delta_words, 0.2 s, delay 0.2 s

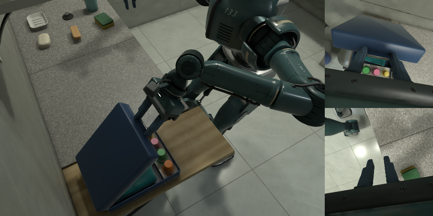R -146 671 1053, 6 98 -17, -93 -1 -38, 22. L -53 594 376, -56 77 -31, -48 0 87, 50. Base. Camera 837, 0 81 59, 100 0 0

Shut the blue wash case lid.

R right 0 L right 48 down 73 away 24 tipaway 4 tipright 7 close 10 B500500500
